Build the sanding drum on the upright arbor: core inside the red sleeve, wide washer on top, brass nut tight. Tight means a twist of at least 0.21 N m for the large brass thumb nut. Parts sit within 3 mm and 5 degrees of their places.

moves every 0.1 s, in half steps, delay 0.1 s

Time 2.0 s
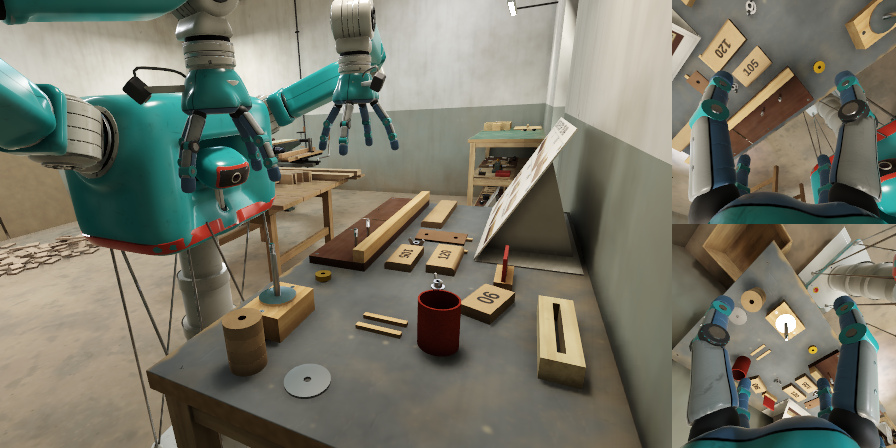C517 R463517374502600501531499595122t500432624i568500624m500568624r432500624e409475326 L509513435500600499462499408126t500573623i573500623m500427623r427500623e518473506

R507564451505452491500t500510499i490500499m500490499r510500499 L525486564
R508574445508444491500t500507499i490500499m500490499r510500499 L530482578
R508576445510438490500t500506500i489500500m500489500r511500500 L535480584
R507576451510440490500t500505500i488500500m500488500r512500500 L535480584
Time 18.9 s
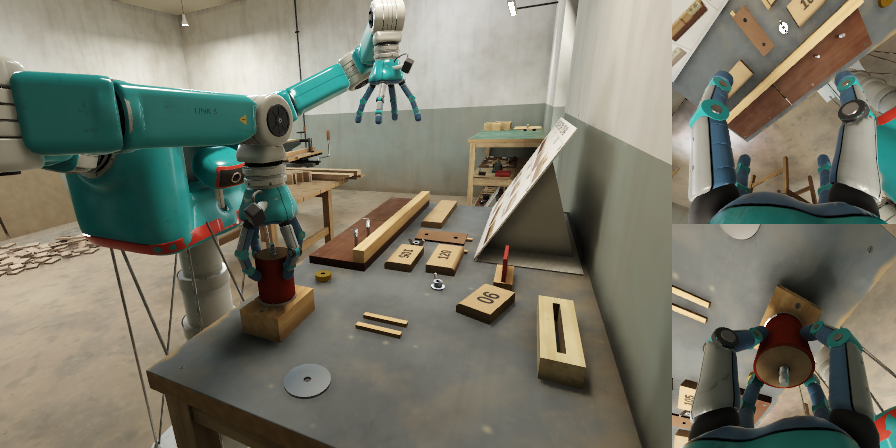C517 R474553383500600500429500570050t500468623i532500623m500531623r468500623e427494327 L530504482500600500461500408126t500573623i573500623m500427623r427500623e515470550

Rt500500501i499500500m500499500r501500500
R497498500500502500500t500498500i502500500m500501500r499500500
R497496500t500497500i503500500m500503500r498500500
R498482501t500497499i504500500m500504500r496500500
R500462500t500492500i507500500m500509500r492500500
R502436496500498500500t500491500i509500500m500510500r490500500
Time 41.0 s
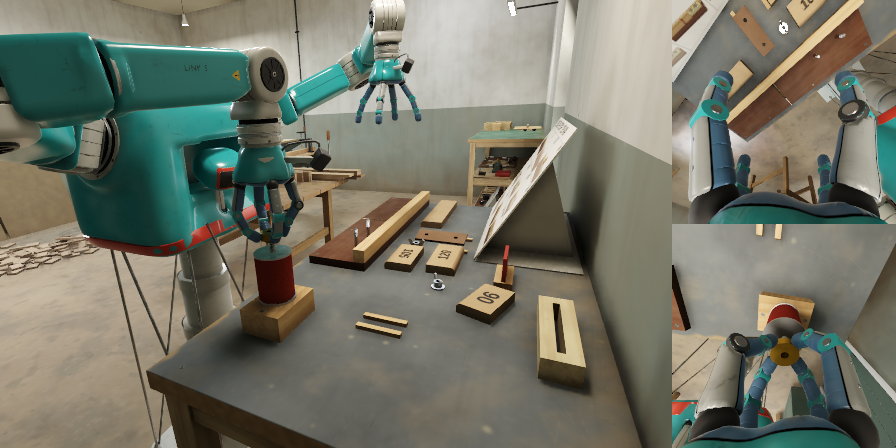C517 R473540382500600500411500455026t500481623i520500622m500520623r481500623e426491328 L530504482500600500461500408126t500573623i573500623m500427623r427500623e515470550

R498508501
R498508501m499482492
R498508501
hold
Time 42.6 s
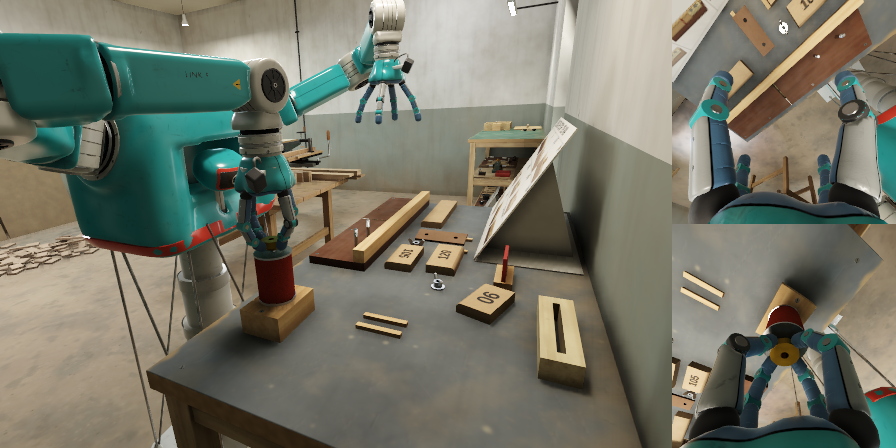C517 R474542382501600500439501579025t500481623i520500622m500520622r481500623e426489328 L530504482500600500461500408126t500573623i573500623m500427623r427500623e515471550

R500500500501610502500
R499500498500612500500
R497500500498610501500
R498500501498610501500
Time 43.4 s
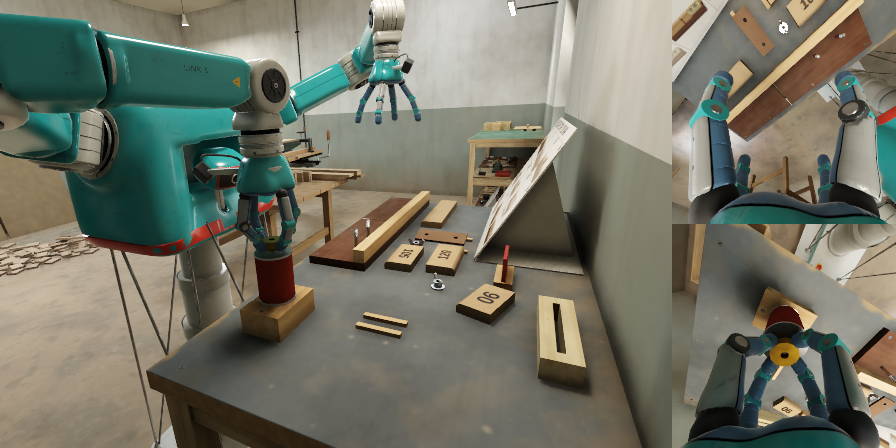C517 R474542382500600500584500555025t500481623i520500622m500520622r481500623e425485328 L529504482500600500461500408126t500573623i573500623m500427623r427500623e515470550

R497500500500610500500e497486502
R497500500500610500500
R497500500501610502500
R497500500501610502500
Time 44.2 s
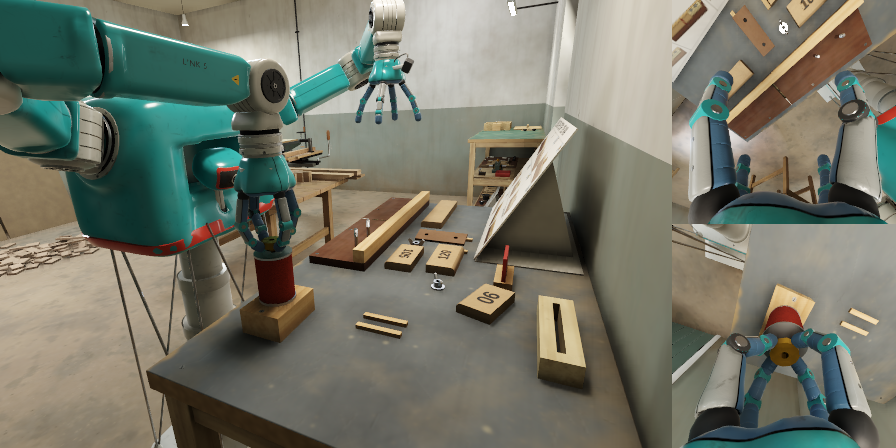C517 R474543382500600500548500412025t500481623i520500622m500520622r481500623e424481329 L530504482500600500461500408126t500573623i573500623m500427623r427500623e515470550

R497500500500610500500
R498500501500610500500
R498500501498602501500e501486504
R498500501498564501500
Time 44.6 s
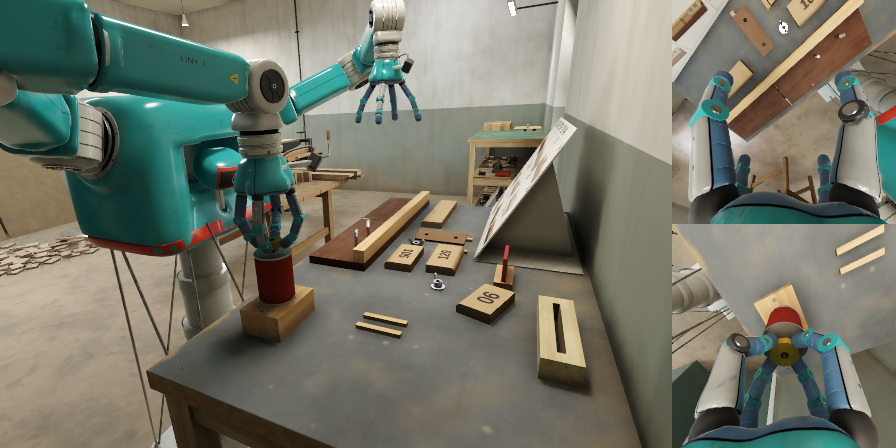C517 R473543382500600500469500405025t500481623i520500622m500520622r481500623e424478330 L529504482500600500461500408126t500573623i573500623m500427623r427500623e515470550

R498500501500524500500
hold
hold
R498498501
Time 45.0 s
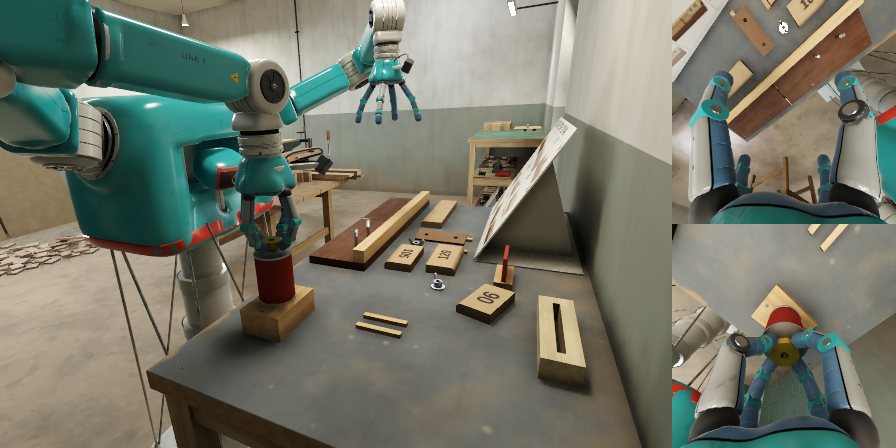C517 R474543382500600500451500413025t500481623i520500622m500520622r481500623e424478330 L530504482500600500461500408126t500573623i573500623m500427623r427500623e515470550

Rm499482491
Ri482500491m499482491
Rm499482491
Rm499482491
Rm499482491
Rm499482491
Rm499482491
Rt500512494i483500492m499482491r518500491
Rt500506498i492500497m499491497r509500497
R498500501500498500500t500499500i500500501m500500501r500500501
R498502501500486500500t500498500i502500500m500502500r498500500
R499502498500472500500t500497500i503500500m500503500r497500500
R500500500500446500500m500502499
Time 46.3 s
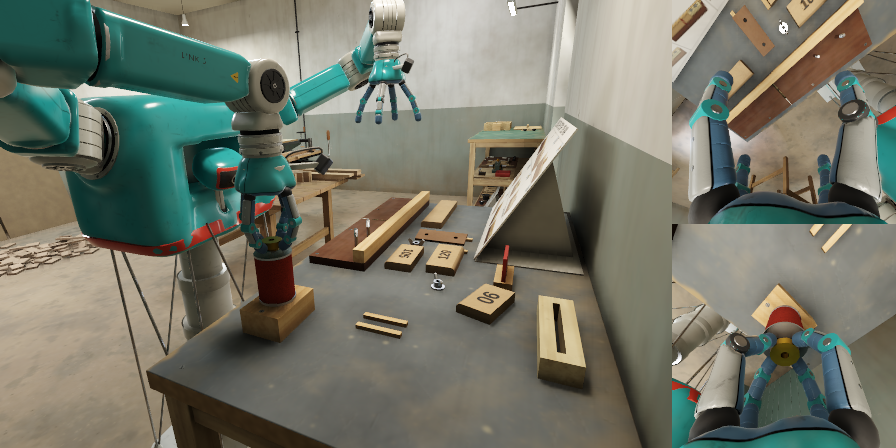C517 R473543382500600500458500409029t500479623i522500623m500522623r480500623e424478330 L529504482500600500461500408126t500573623i573500623m500427623r427500623e515470550

R500498500500416500500t500498500
R498498501502398499500t500498500r498500500
R498496501502394499500m500501500r498500500
R499498498500392497500e499504498
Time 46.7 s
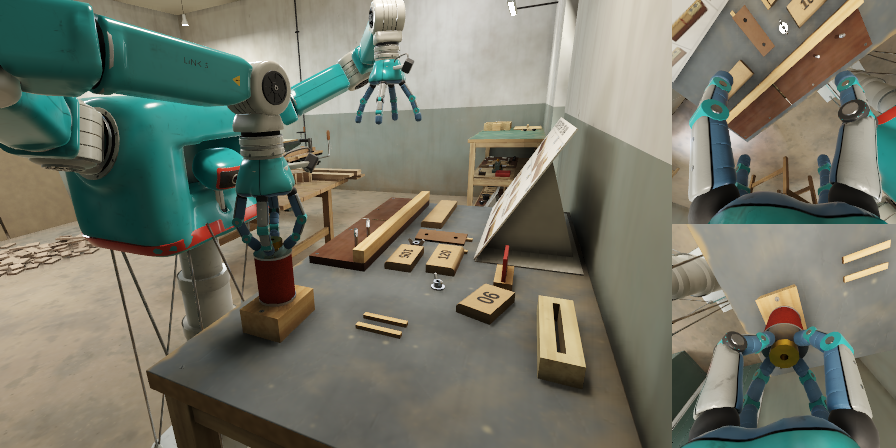C517 R474543382500600500520500402033t500477623i524500623m500523622r477500623e425481329 L530504482500600500461500408126t500573623i573500623m500427623r427500623e515470550

R500498500499392498500m500501501
R498496501500392500500r499500500
R498498501500392500500i501500501
R497498500502392499500
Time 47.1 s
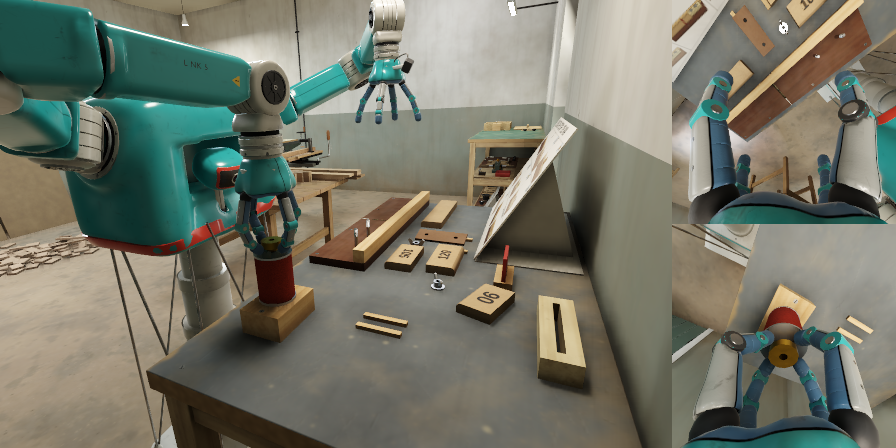C517 R474543382500600500585500447035t500476623i524500623m500524623r476500623e425483329 L530504482500600500461500408126t500573623i573500623m500427623r427500623e515470550

R498498501500392500500e500508497
R498496501500392500500
R498496501500392500500
R497498500500392500500
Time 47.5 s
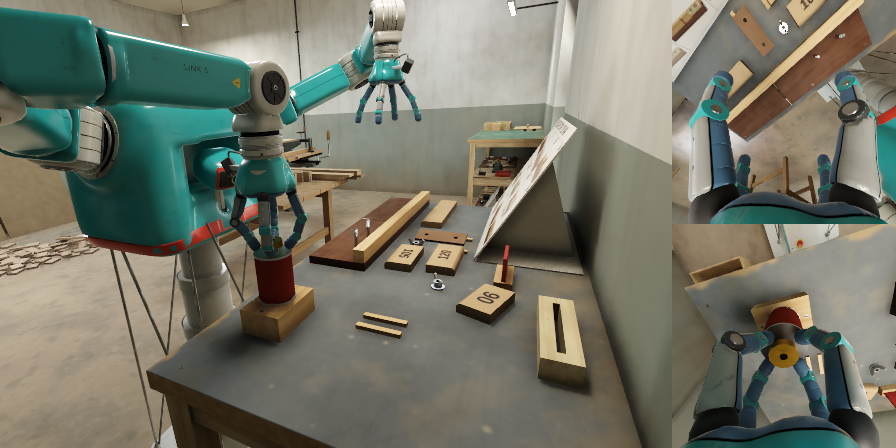C517 R474543382500600500597500526035t500476623i525500624m500525623r476500623e425485328 L530504482500600500461500408126t500573623i573500623m500427623r427500623e515470550

R500498500502392499500e499504498
R498498501502392499500
R498496501500392500500
R498498501500392500500
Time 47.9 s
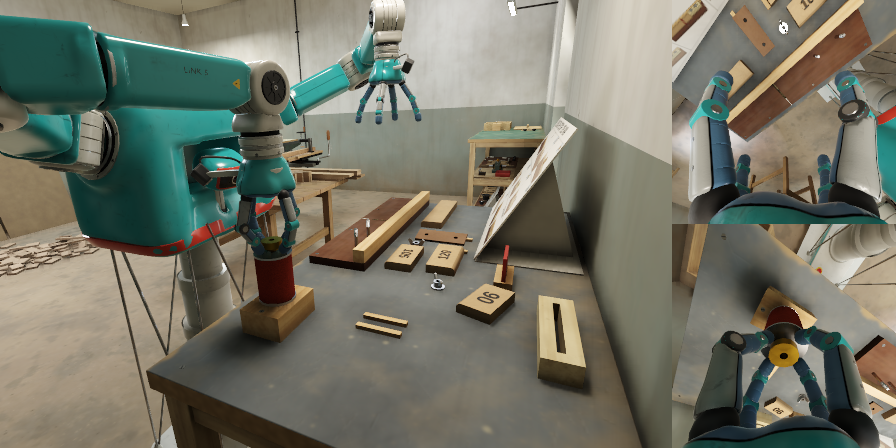C517 R474543382500600500547500588035t500476623i525500624m500525623r476500623e425486328 L530504482500600500461500408126t500573623i573500623m500427623r427500623e515470550

R500498500500392500500
R499498498502390499500e499506498
R497498500502392499500
R496498501499392498500
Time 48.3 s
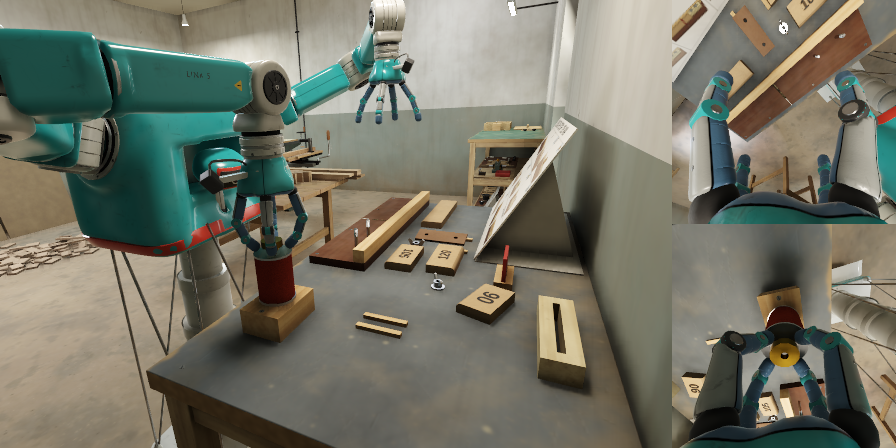C517 R474543382500600500468500595035t500476623i525500624m500525623r476500623e425488328 L530504482500600500461500408126t500573623i573500623m500427623r427500623e515470550

R498498501499392498500
R500496503502392499500e500502500
R498498501500392500500
R497496500500392500500
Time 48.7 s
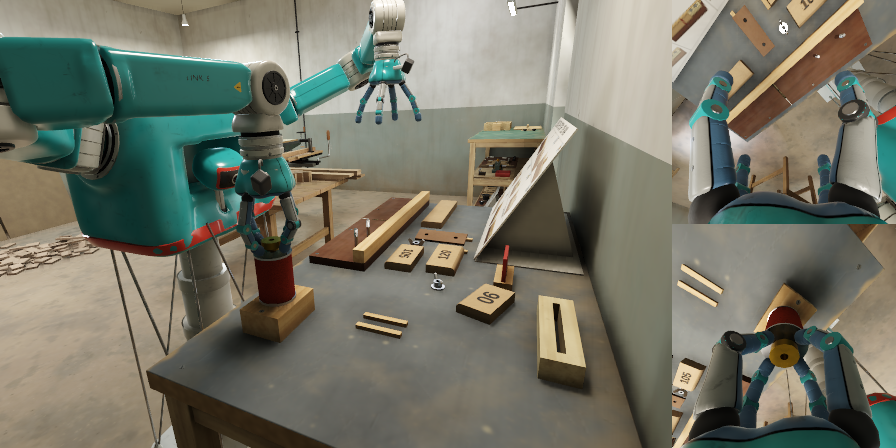C517 R474543382500600500409500542035t500476623i525500624m500525623r476500623e426490328 L530504482500600500461500408126t500573623i573500623m500427623r427500623e515471550

R498498501500392500500
R500498500502392499500
R500498500502392499500
R497496500500420500500e499502498
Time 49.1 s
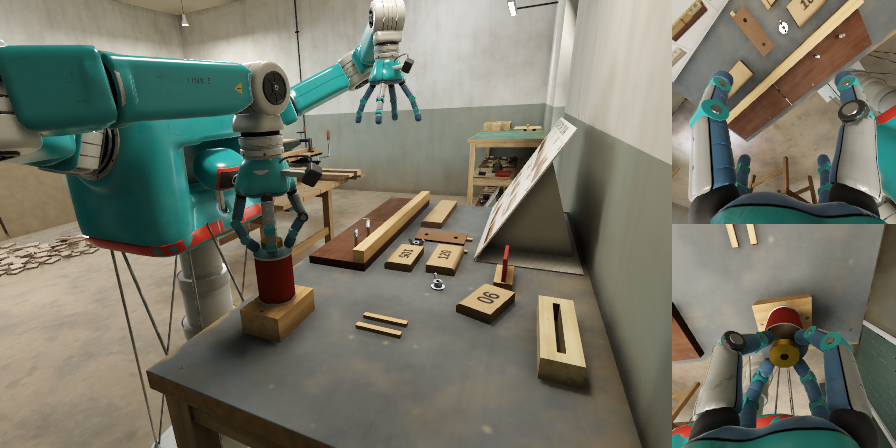C517 R474543382500600500407500463035t500476623i525500624m500525623r476500623e426493327 L530504482500600500461500408126t500573623i573500623m500427623r427500623e515470550

R498496501500464500500
R498498501
hold
R497498500500500500500
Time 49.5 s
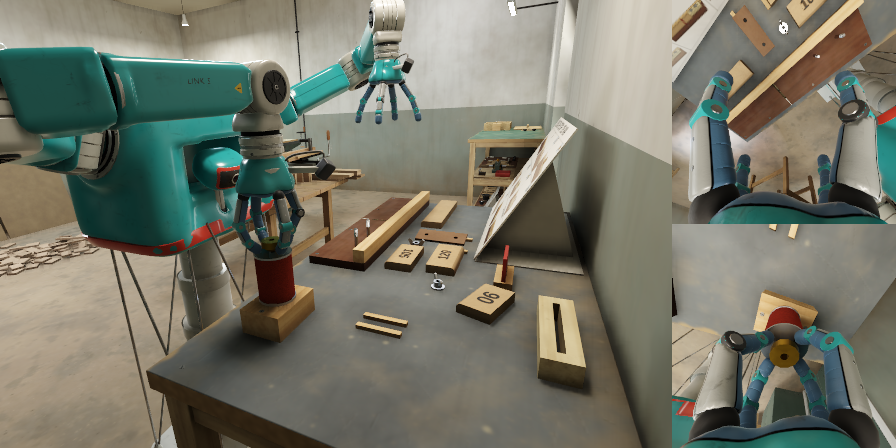C517 R474543382500600500420500440035t500476623i525500624m500525623r476500623e426492327 L530504482500600500461500408126t500573623i573500623m500427623r427500623e515470550

hold
R498496501t500505500i494500500m500495500r505500500
R498496501500502500500
R500496500500508500500t500505500i494500500m500494500r505500500
R500498500500520500500t500501500i493500500m500494500r506500500
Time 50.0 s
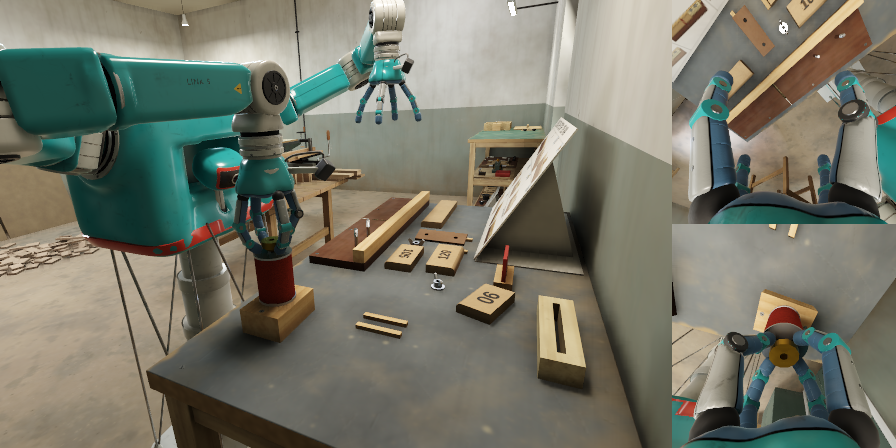C517 R474543382500600500419500441028t500480623i521500624m500521624r479500623e426492327 L530504482500600500461500408126t500573623i573500623m500427623r427500623e515470550

R498498501500538500500t500502499i497500499m500497499r503500499
R498498501500568500500t500507497i490500495m500490495r510500495
R498498501498594501500t500512494i483500490m500483491r517500491
R498498501498606501500t500514493i479500488m500480489r520500489e497486500
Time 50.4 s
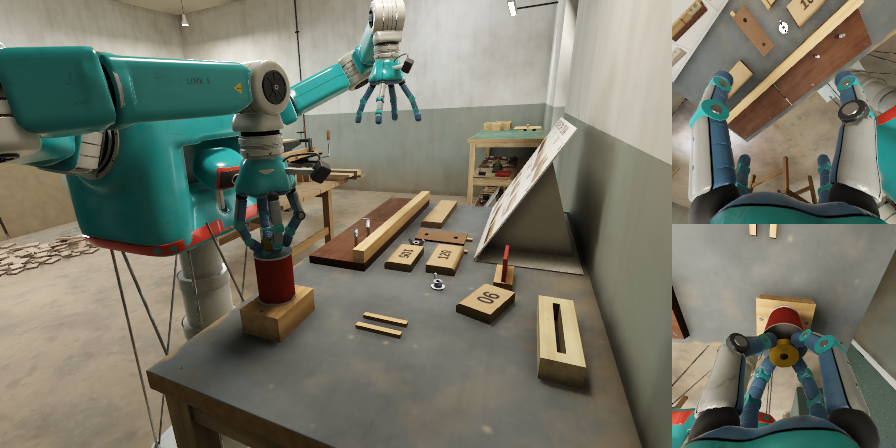C517 R474543382500600500403500476026t500481623i519500624m500520623r480500623e426492328 L530504482500600500461500408126t500573623i573500623m500427623r427500623e515470550

R498496501499608498500
R498496501499610498500i480500490
R498496501500608500500
R498496501498608501500
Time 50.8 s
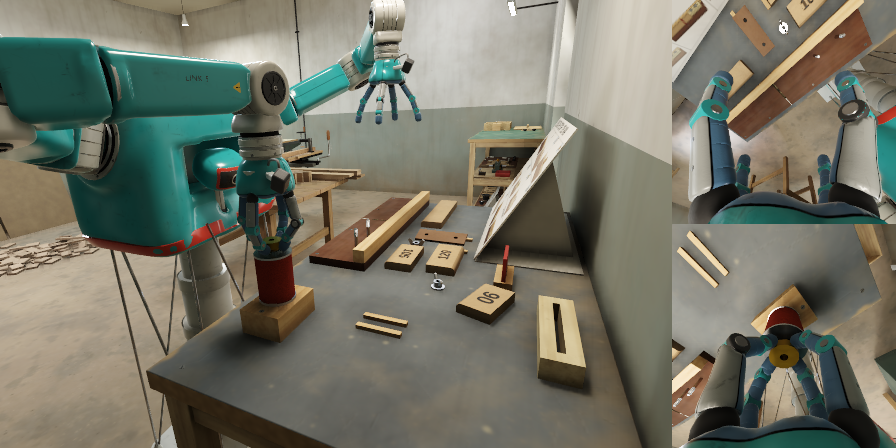C517 R474543382500600500416500555024t500481623i519500623m500519623r481500623e425489328 L530504482500600500461500408126t500573623i573500623m500427623r427500623e515470550

R498496501498608501500
R498496501500610500500e498490501
R498496501500608500500
R498496501500608500500
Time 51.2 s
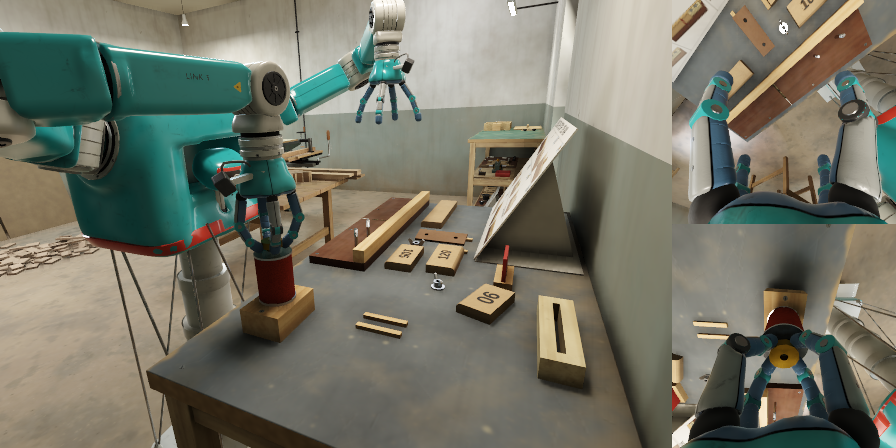C517 R474543382500600500482500598024t500481623i519500623m500519623r481500623e425488328 L530504482500600500461500408126t500573623i573500623m500427623r427500623e515470550

R498496501500608500500
R498496501500610500500e501488504
R498496501498610501500
R498496501498608501500
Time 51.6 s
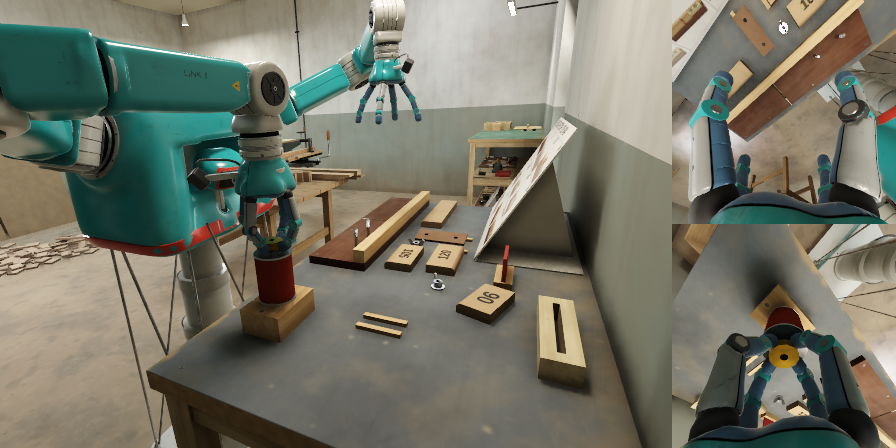C517 R474543382500600500560500580024t500481623i519500623m500519623r481500623e425486328 L530504482500600500461500408126t500573623i573500623m500427623r427500623e515470550

R498496501500608500500
R498496501500608500500e496484501
R498496501500608500500
R500496500500608500500
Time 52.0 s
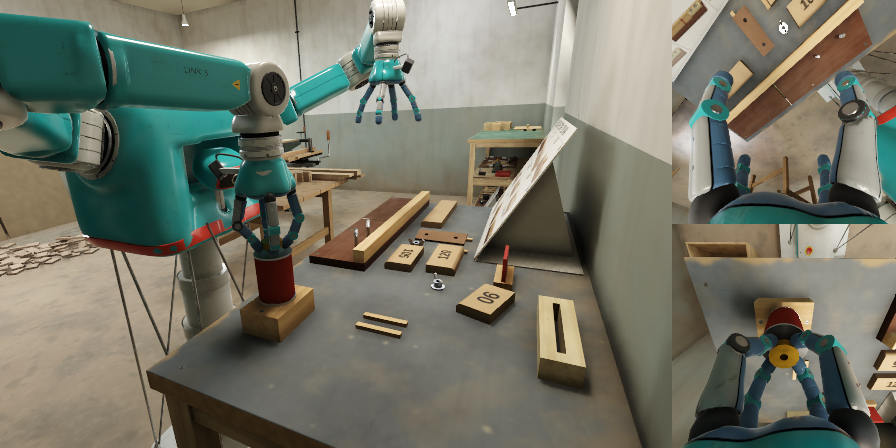C517 R474543382500600500599500512024t500481623i519500623m500519623r481500623e425483329 L530504482500600500461500408126t500573623i573500623m500427623r427500623e515470550

R498496501500608500500
R498496501500610500500
R498496501498610501500
R498496501498608501500e500486503
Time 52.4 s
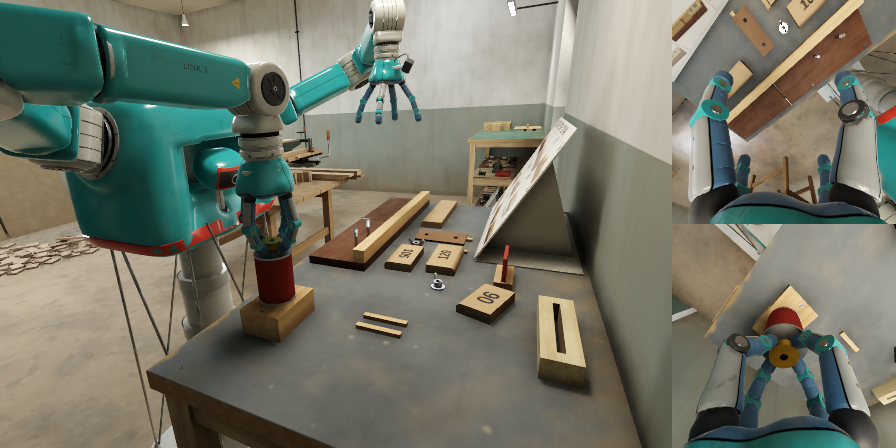C517 R474543382500600500576500435024t500481623i519500623m500519623r481500623e425482329 L530504482500600500461500408126t500573623i573500623m500427623r427500623e515470550

R498496501500608500500
R498496501500608500500
R498496501500608500500
R498496501500608500500
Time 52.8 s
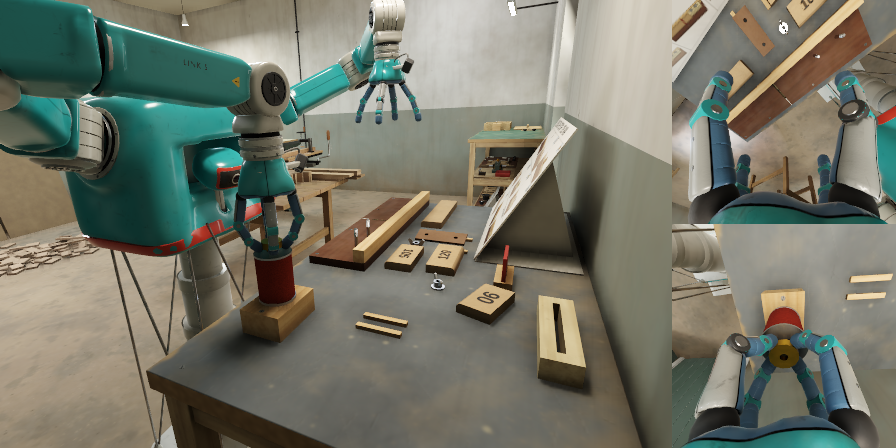C517 R474543382500600500506500400024t500481623i519500623m500519623r481500623e425480329 L530504482500600500461500408126t500573623i573500623m500427623r427500623e515470550

R498496501500598500500e498486504
R498496501498558501500
R498496501498520501500
hold
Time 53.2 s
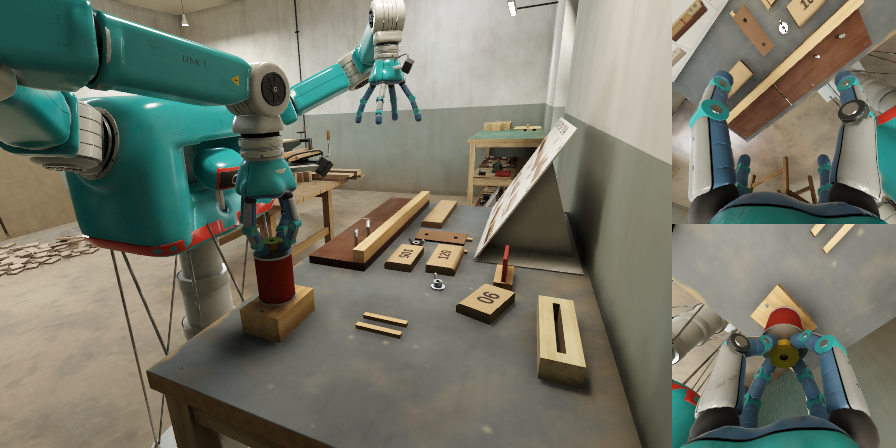C517 R474543382500600500452500412024t500481623i519500623m500519623r481500623e425478330 L530504482500600500461500408126t500573623i573500623m500427623r427500623e515470550

hold
R498496501500498500500t500509496i486499493m500486494r514499494
R498496501500494500500t500503499i496500499m500496499r504500499
R498496501502482499500t500499500i501500500m500501500r499500500
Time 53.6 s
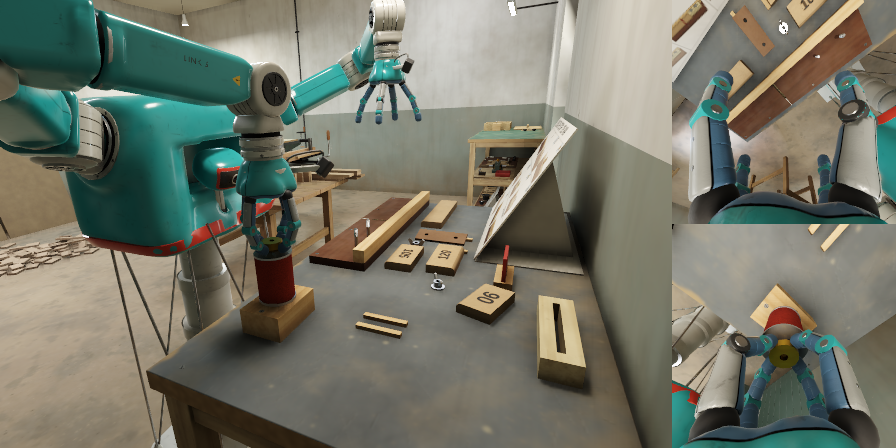C517 R474543382500600500453500412025t500481623i519500623m500519623r481500623e425478330 L530504482500600500461500408126t500573623i573500623m500427623r427500623e515470550

R498496501502464499500t500498500i502500500m500502500r498500500
R497496500500434500500t500497499i503500499m500503499r497500499
R497498500499408498500t500497499
R498498501500396497500i502500500m500502500r498500500
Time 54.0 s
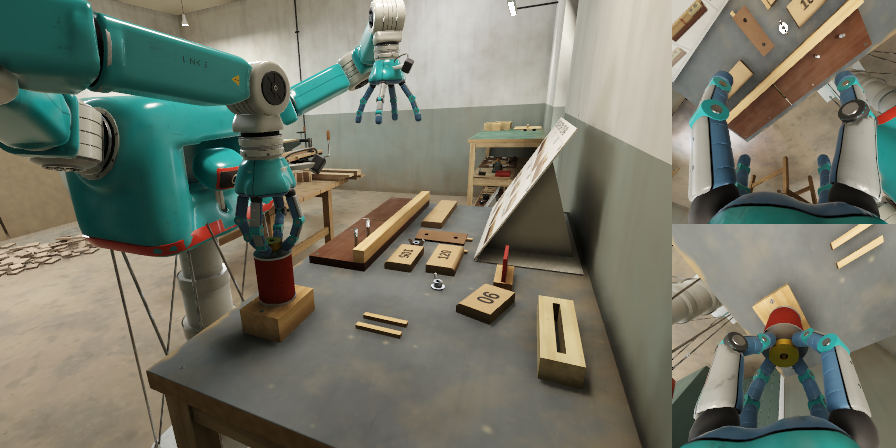C517 R474543382500600500498500400031t500478622i522500623m500522623r478500623e424480329 L530504482500600500461500408126t500573623i573500623m500427623r427500623e515470550

R498498501502392499500t500499500m500501500
R497498500500392500500i502500500m500501500e502508499
R498498501500392500500t500499501m500501500r499500500
R498496501500390500500
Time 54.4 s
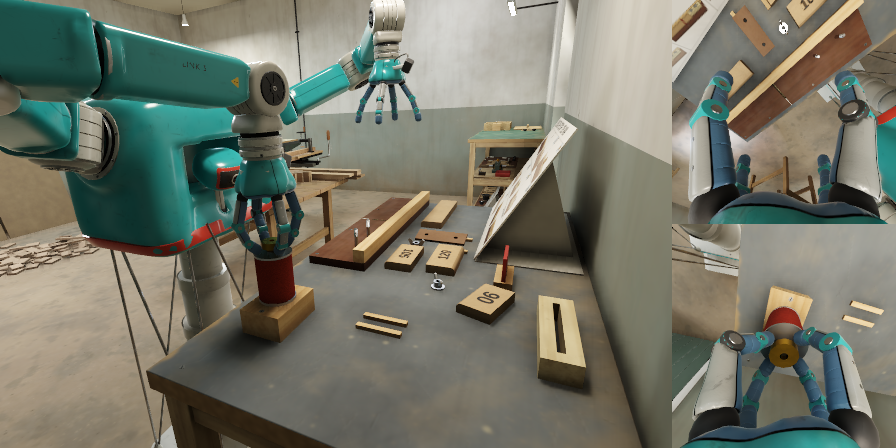C517 R474543382500600500571500430034t500476622i524500623m500524623r477500623e425482329 L530504482500600500461500408126t500573623i573500623m500427623r427500623e515470550

R500496500500392500500e502506499
R500498500500392500500
R498498501500392500500
R497498500502392499500
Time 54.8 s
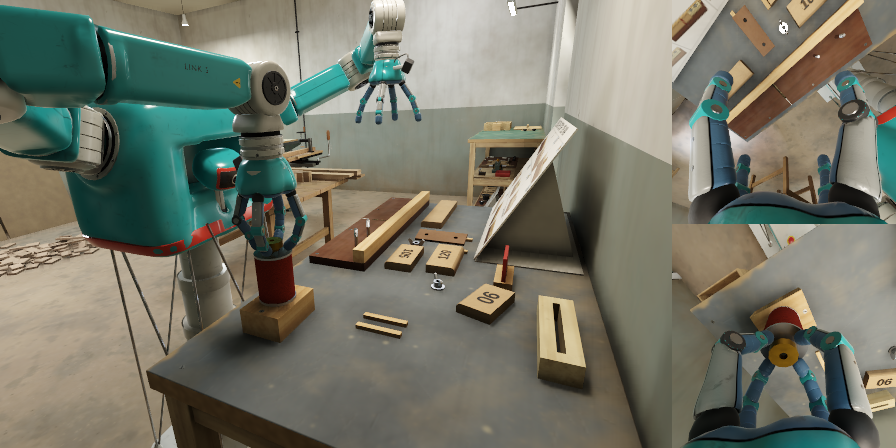C517 R474543382500600500600500504035t500476623i524500623m500524623r476500623e425484329 L530504482500600500461500408126t500573623i573500623m500427623r427500623e515470550

R497498500502392499500e499506498
R498498501500392500500
R500496503499392498500
R498496501502392499500
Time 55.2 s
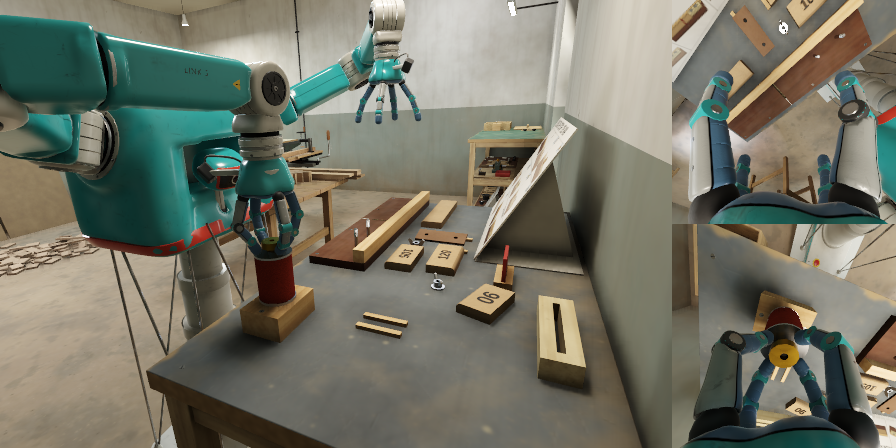C517 R474543382500600500566500575035t500476623i524500623m500524623r476500623e425486328 L530504482500600500461500408126t500573623i573500623m500427623r427500623e515470550

R497498500500392500500e498504497
R497498500500392500500
R498496501500392500500
R498498501502392499500
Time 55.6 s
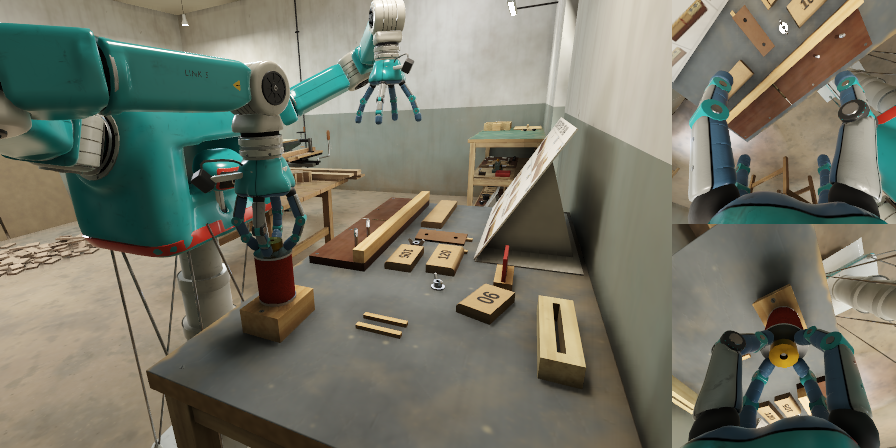C517 R474543382500600500490500600035t500476623i524500623m500524623r476500623e425488328 L530504482500600500461500408126t500573623i573500623m500427623r427500623e515471550

R500498500502392499500
R497498500500392500500e503506500
R498496501499390498500
R498498501500392497500
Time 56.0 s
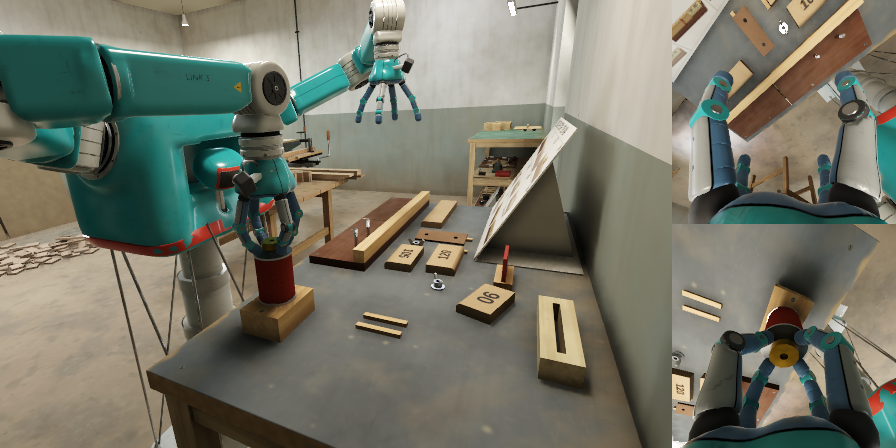C517 R474543382500600500421500561035t500476623i524500623m500524623r476500623e426489328 L530504482500600500461500408126t500573623i573500623m500427623r427500623e515470550

R498498501502392499500
R500496500500392500500e502506499
R498498501500392500500
R498498501500392500500
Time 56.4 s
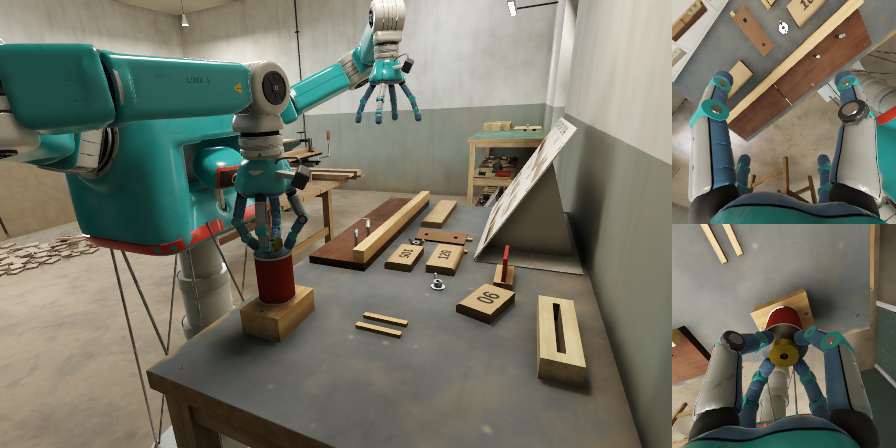C517 R474543382500600500401500484035t500476623i524500623m500524623r476500623e426491327 L530504482500600500461500408126t500573623i573500623m500427623r427500623e515470550

R497498500502398499500
R499498498502436499500e497500500
hold
R498496501
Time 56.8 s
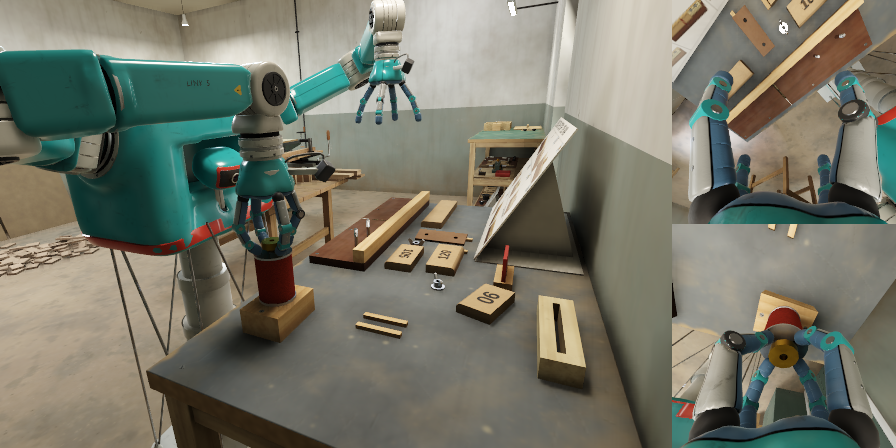C517 R474543382500600500420500440035t500476623i524500623m500524623r476500623e426492327 L530504482500600500461500408126t500573623i573500623m500427623r427500623e515470550

hold
Rt500504500i496500500m500497500r504500500
R498498501500502500500t500505500i495500500m500496500
R498498501500506500500t500505500r504500500
R498498501500518500500t500505500i495500500m500496500r505500500
